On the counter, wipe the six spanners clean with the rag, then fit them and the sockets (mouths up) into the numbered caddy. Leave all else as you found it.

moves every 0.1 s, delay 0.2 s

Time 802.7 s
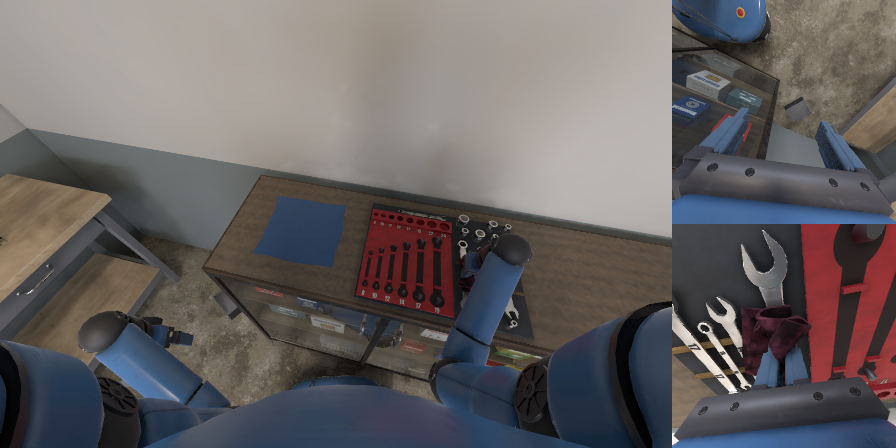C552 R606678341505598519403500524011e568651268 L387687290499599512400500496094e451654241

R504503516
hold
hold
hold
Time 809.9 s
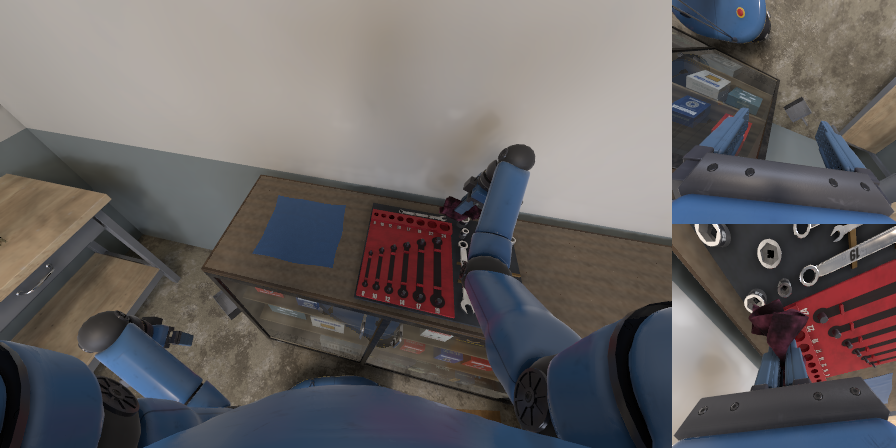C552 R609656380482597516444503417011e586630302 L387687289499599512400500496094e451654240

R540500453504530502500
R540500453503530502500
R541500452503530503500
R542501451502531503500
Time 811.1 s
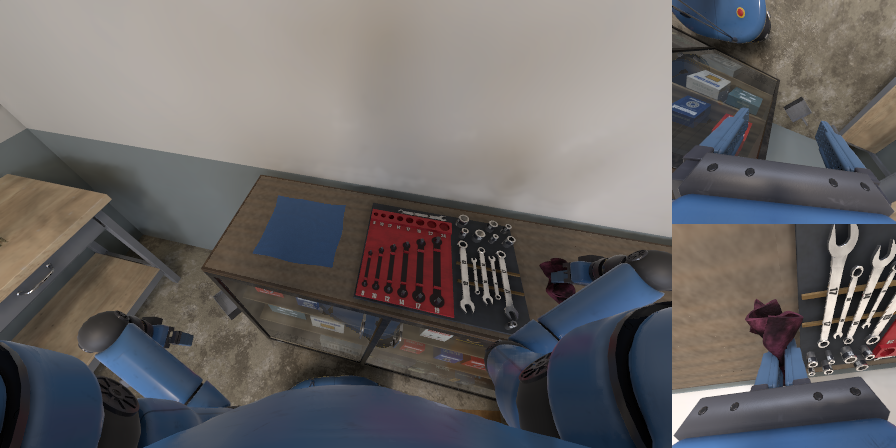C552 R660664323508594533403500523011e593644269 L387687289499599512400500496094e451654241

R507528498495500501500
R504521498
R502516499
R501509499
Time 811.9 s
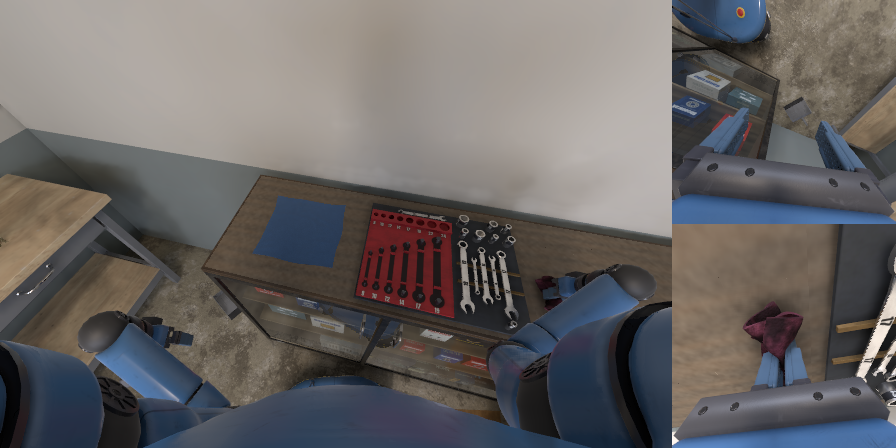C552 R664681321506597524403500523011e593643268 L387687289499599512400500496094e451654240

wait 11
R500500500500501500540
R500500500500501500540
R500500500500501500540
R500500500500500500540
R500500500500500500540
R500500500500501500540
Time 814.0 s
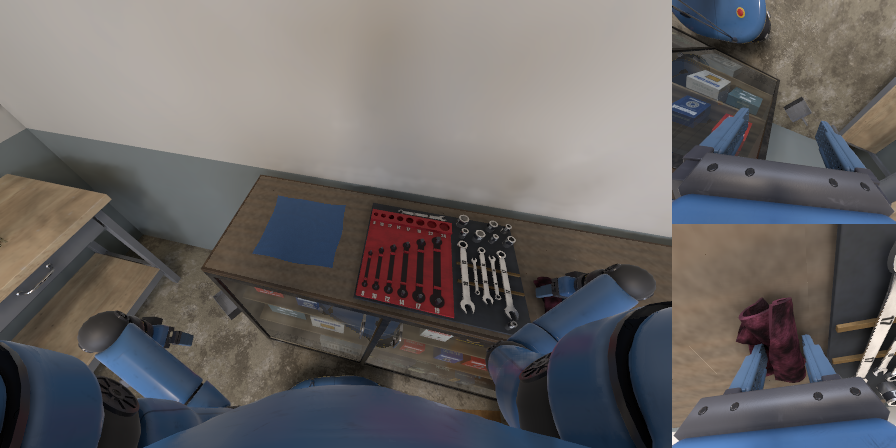C552 R664682321506597524403500524051e593644268 L387687289499599512400500496094e451654240

R500499500
R500490500
R500479500
R498472501500499500500
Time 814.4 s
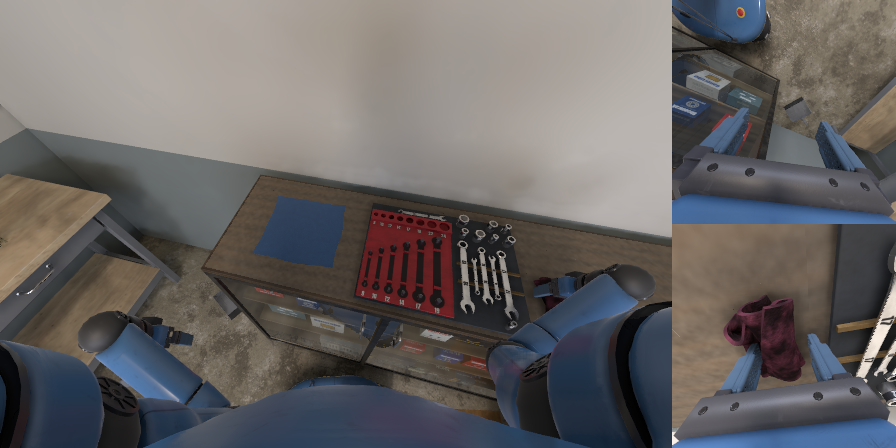C552 R664681321506597524403500524065e593643269 L387687289499599512400500496094e451654240

R495470504499497500460
R483479517498490499460
R469491532497482498460
R459499540497477498500
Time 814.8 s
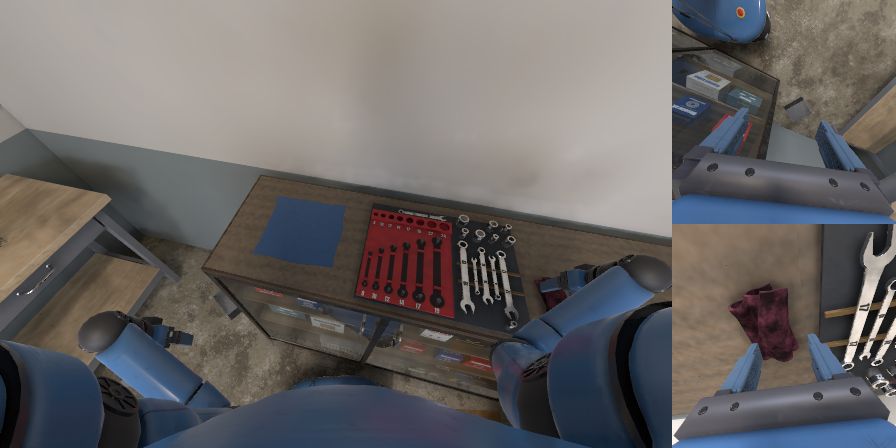C552 R662669323505597523402501520065e594642272 L387687289499599512400500496094e451654241

R456503543497476498468
R456504543496475498500
R456504543496475498500
R457504542497475498500
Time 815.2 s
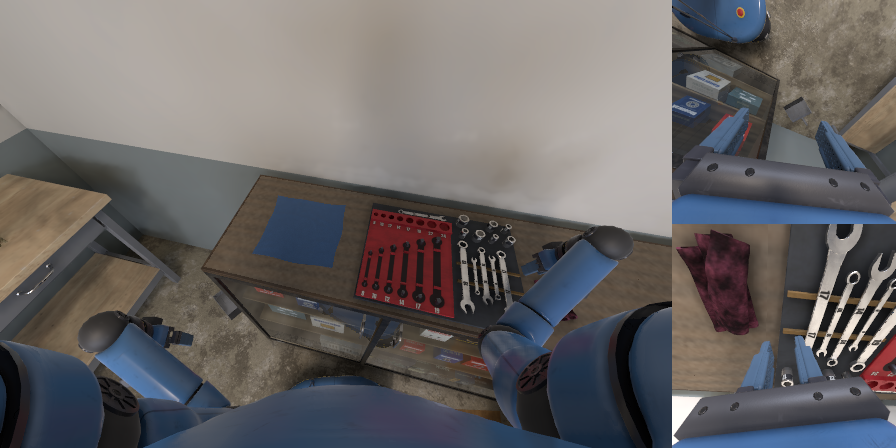C552 R644669340501598520401504486025e588642280 L387687289499599512400500496094e451654240

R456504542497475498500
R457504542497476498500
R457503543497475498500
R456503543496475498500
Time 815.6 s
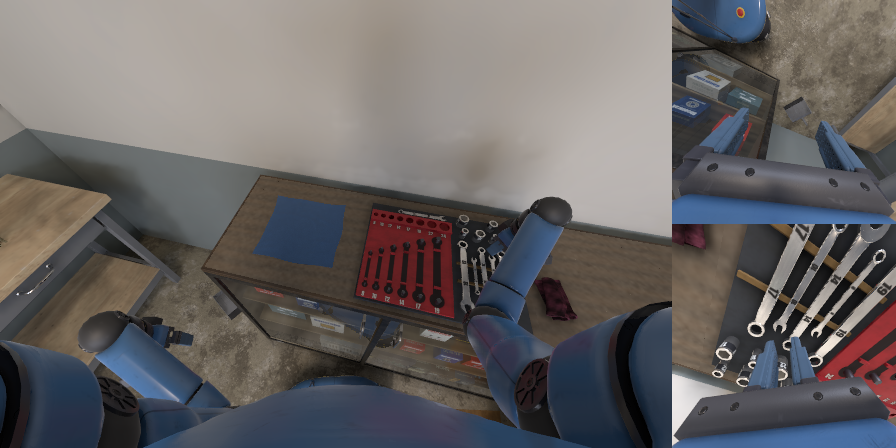C552 R625671359498599513414506449021e583639290 L387687289499599512400500496094e451654240

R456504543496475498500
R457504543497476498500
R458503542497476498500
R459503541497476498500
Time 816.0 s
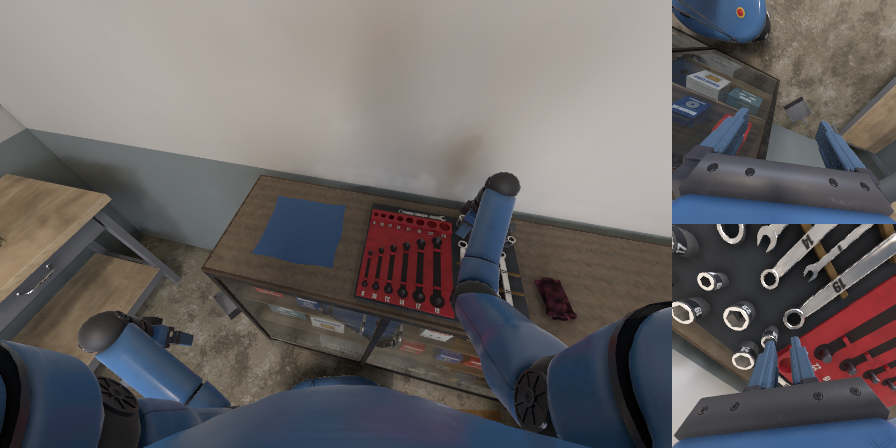C552 R603673380498600506443503418021e577631304 L387687289499599512400500496094e451654240

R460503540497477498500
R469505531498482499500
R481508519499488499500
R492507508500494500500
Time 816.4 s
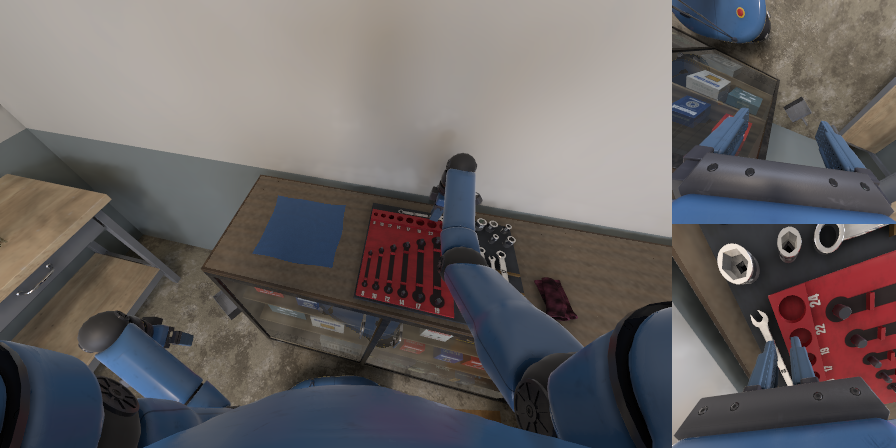C552 R587675396500600500471500404021e570618319 L387687289499599512400500496094e451654240

R498502502
hold
hold
hold
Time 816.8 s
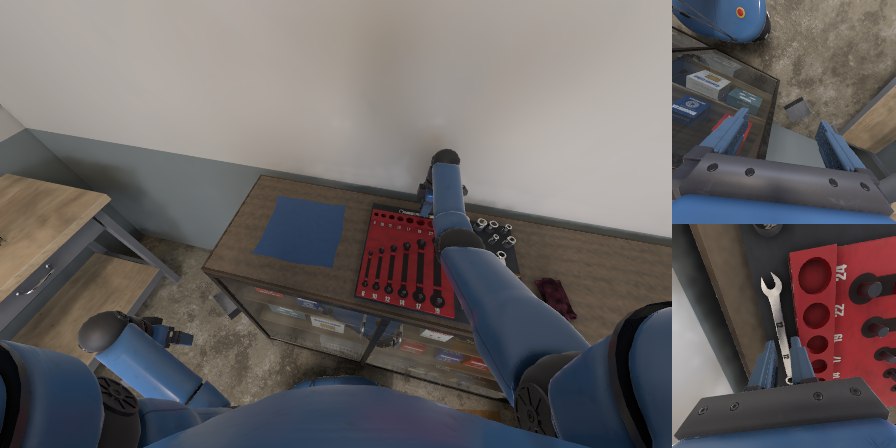C552 R584677399500600500479500402021e569615321 L387687289499599512400500496094e451654240

hold
hold
hold
hold
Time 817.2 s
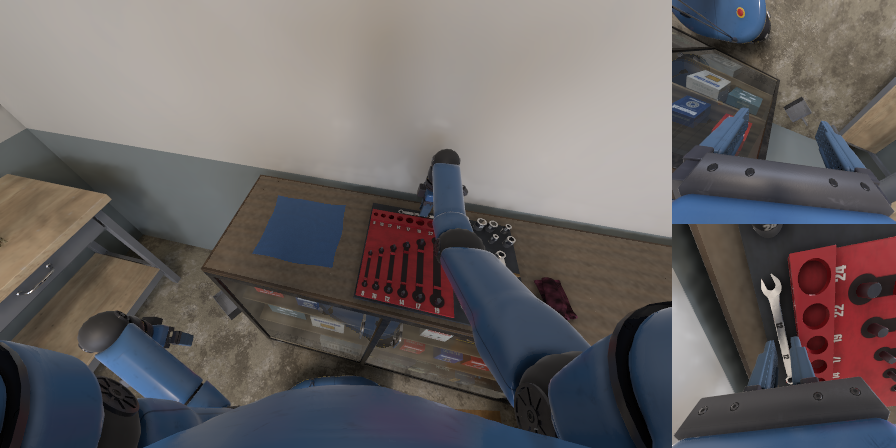C552 R584677399500600500479500402021e569615321 L387687289499599512400500496094e451654240

R500506501
R500512502
R500513502
R500511501
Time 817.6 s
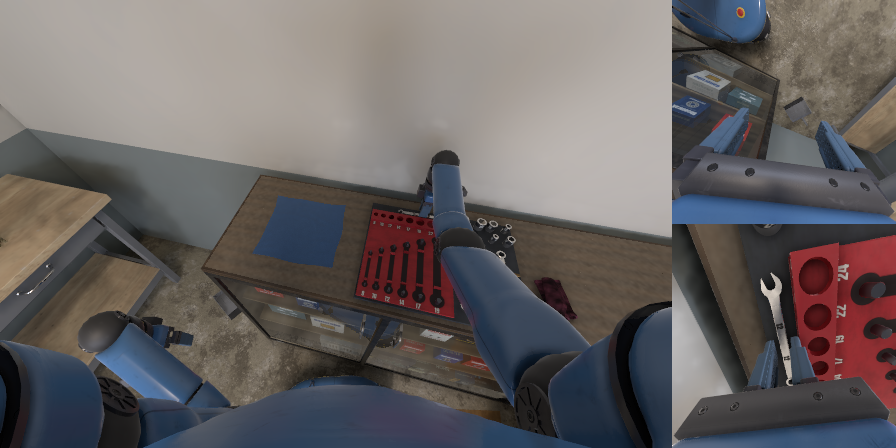C552 R584680400500600500479500402021e569614322 L387687289499599512400500496094e451654240

R500506500
hold
R500500499
R500500499500501499479
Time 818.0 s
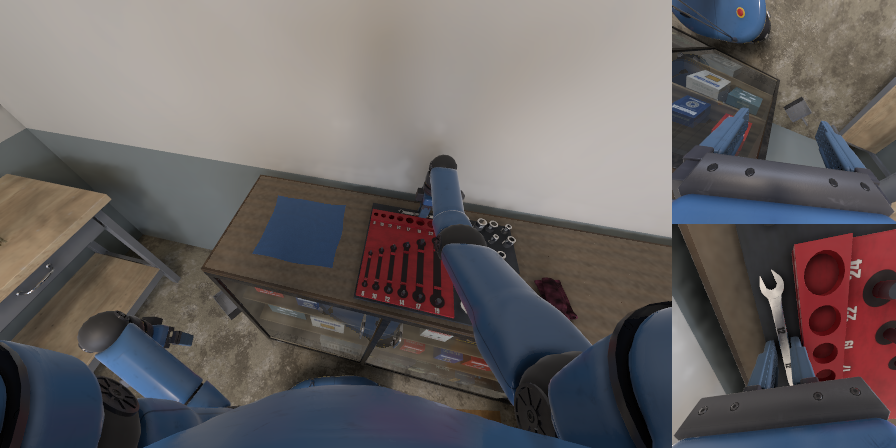C552 R584683400500600500479500402021e570613322 L387687289499599512400500496094e451654240

hold
R500500500500500500500
hold
hold
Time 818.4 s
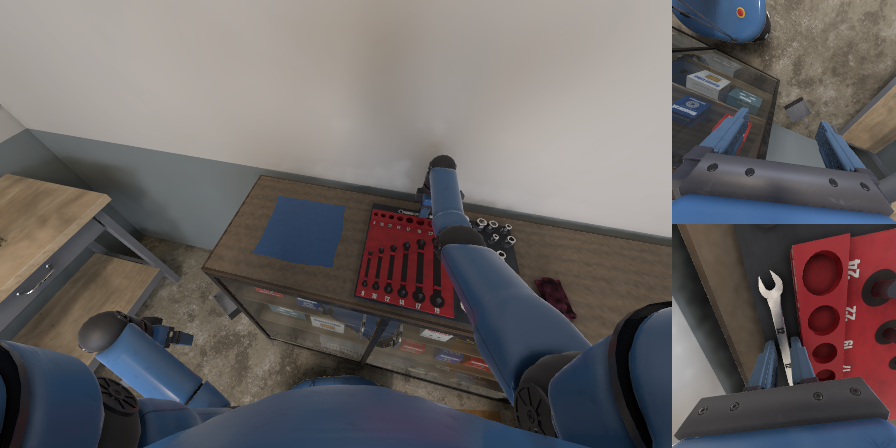C552 R584683400500600500478500402017e569614322 L387687289499599512400500496094e451654240

hold
R500498500
R500488500
R500478500
R500476499
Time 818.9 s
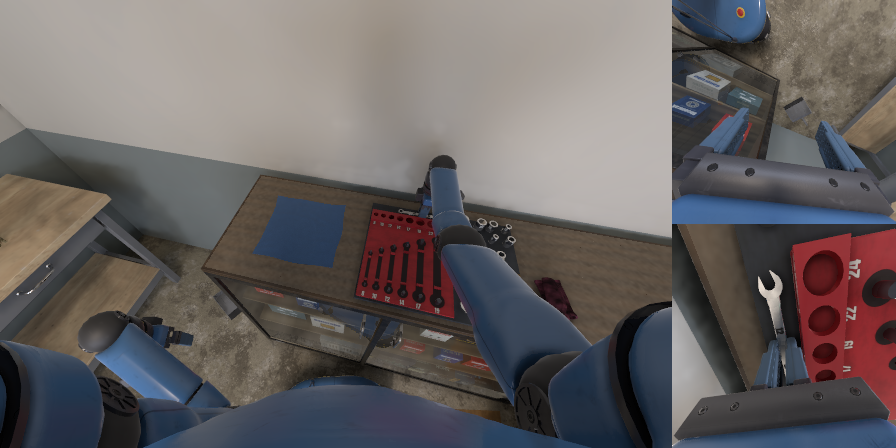C552 R584681400500600500478500402012e569614322 L387687289499599512400500496094e451654240

R499478499
R500486500
hold
hold
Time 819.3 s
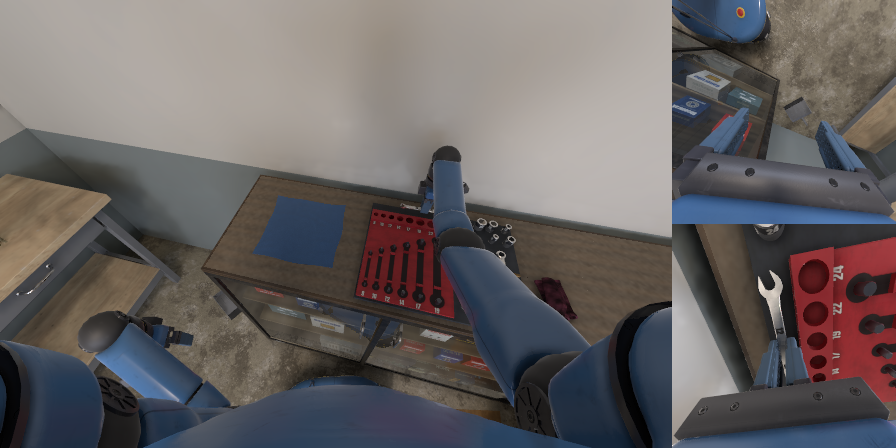C552 R584673400500600500478500402012e569615321 L387687289499599512400500496094e451654240

hold
B499500499
B496498490
B489495474
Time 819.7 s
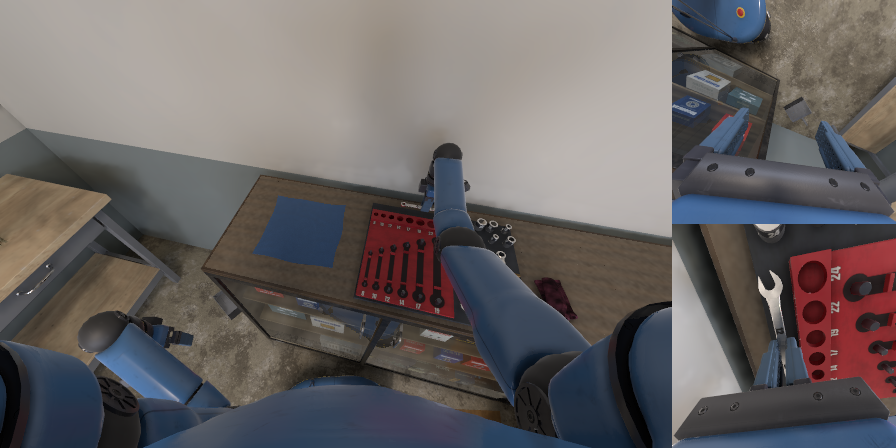C552 R584672400500600500478500402012e569615321 L387687289499599512400500496094e451654240

B482491457
B477489445
B476488439
B476488440
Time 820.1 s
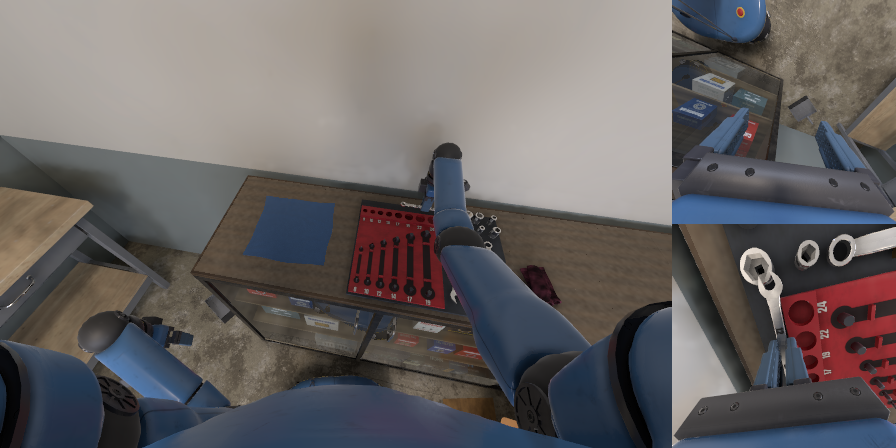C553 R585672399501600499478500402012e574614317 L388688289500599512400500496094e454654239

B479490448
B484493461
B492497479
hold
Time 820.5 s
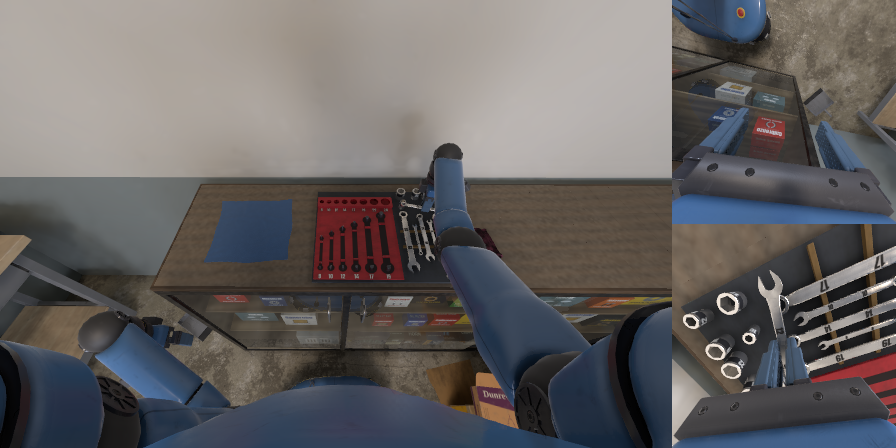C552 R583672400500600500478500402012e569615321 L386687290499599512400499496094e449654241

hold
hold
hold
R502499498
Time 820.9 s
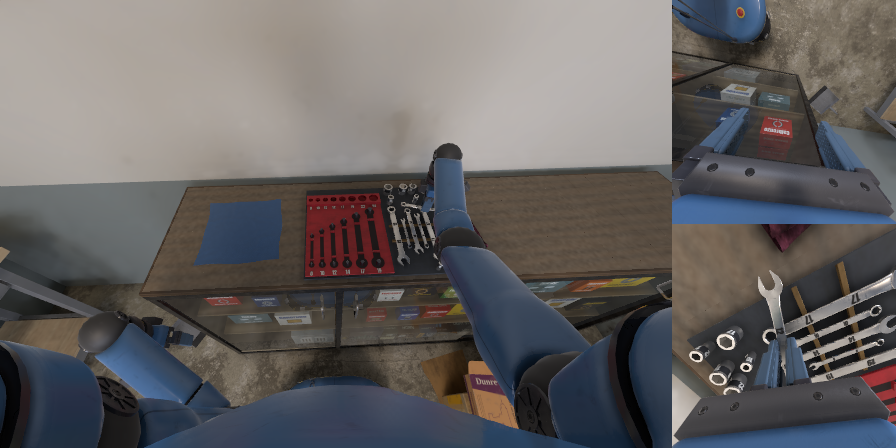C552 R584672400500600500478500402012e570615321 L388688289499599512400500496094e452654240

hold
hold
hold
hold
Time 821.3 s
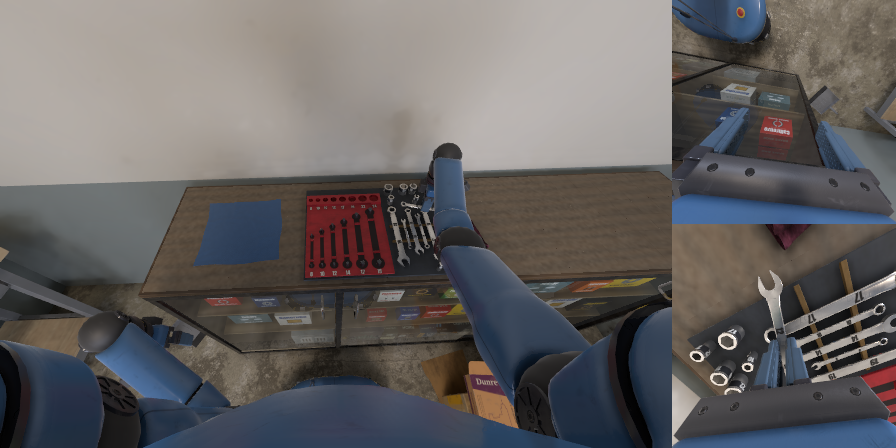C552 R584672400500600500478500402012e569615321 L387687289499599512400500496094e450654241

hold
hold
hold
hold
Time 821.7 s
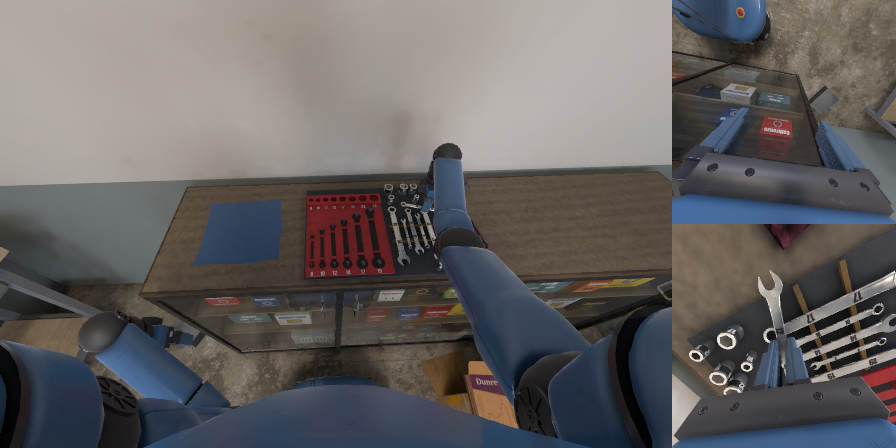C552 R584672400500600500478500402012e570615321 L387687289499599512400500496094e451654240

hold
hold
R487500495500506500500
R473500489500512500500
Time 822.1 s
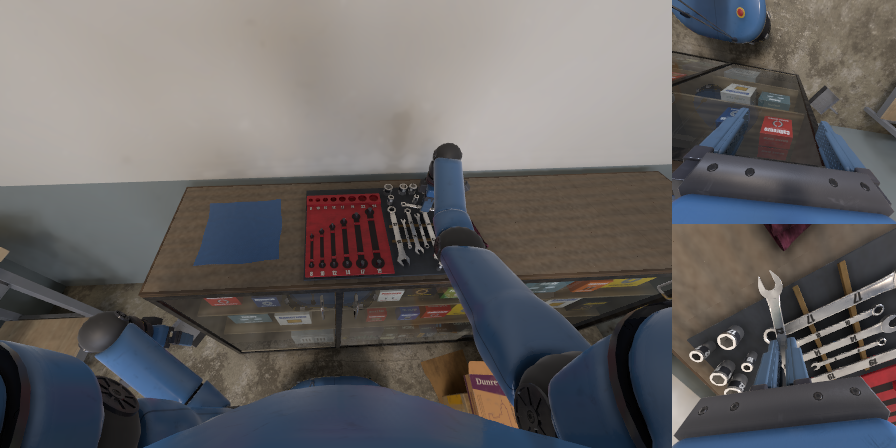C552 R584672400500600500478500402012e569615321 L387687289499599512400500496094e451654241

R459501483500517500500
R449501479500522500500
R445501476500525500500
R445501476499525500500
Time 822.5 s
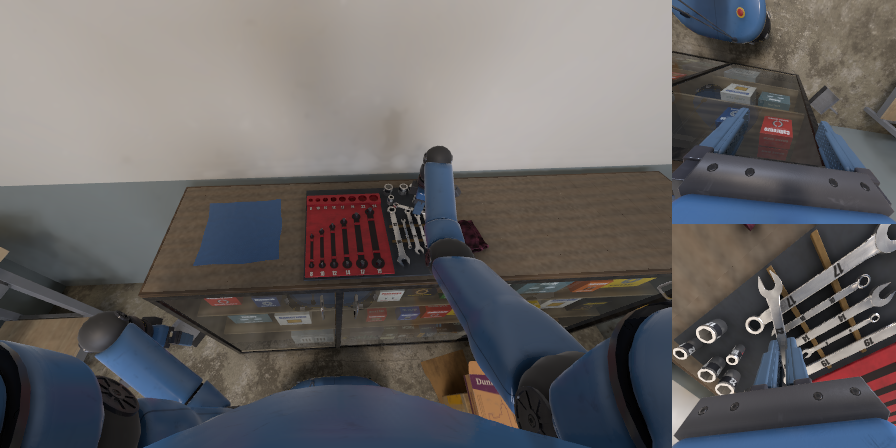C552 R570673394500600500458501409012e561625314 L387687289499599512400500496094e451654240

R444501477499525501500
R444501478500525501500
R444502477500525500500
R445502477499524500500
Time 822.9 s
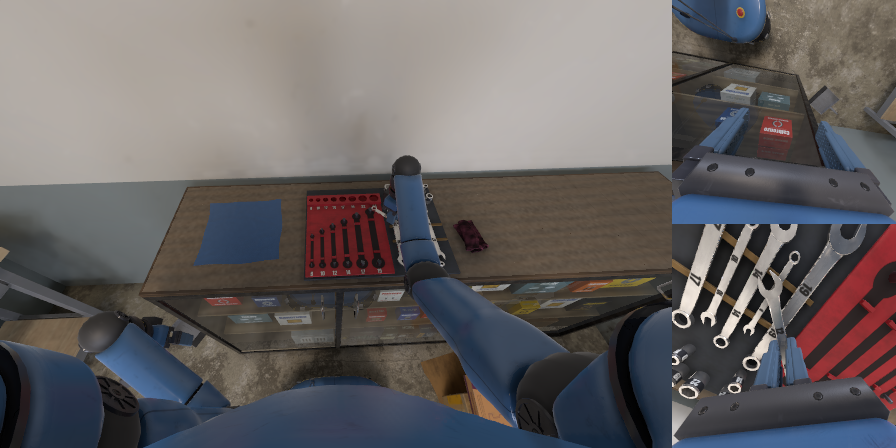C552 R546673384500600500427501431012e550633305 L387687289499599512400500496094e451654240

R445501477500525501500
R445501477500525501500
R446501478500524501500
R449501480500523500500
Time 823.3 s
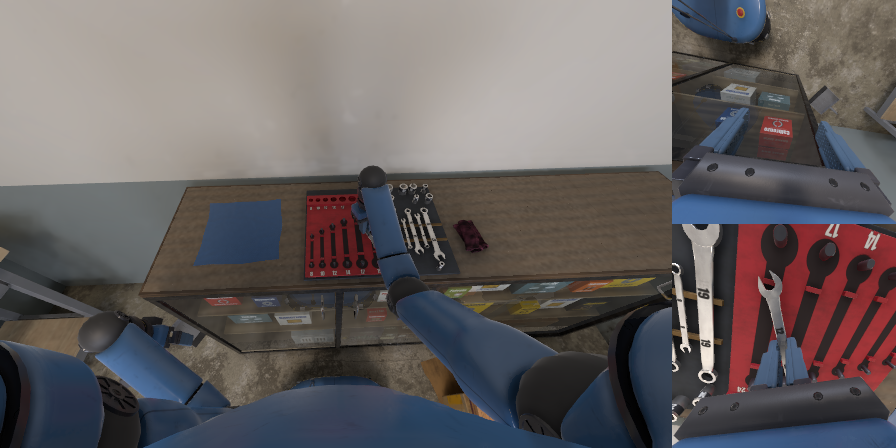C552 R521674374500600500407501463012e540637299 L387687289499599512400500496094e451654240

R461503484500518500500
R474504490500512501500
R488503495
hold
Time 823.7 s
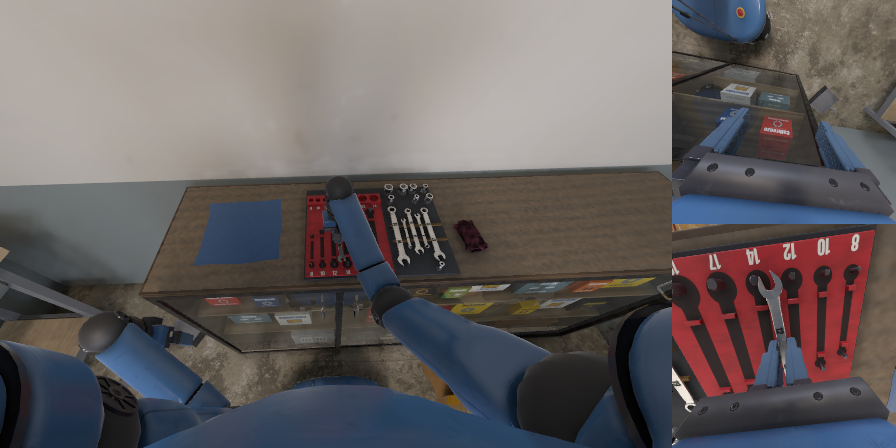C552 R502675366501600500400501492012e533637296 L387687289499599512400500496094e451654240

hold
hold
hold
hold
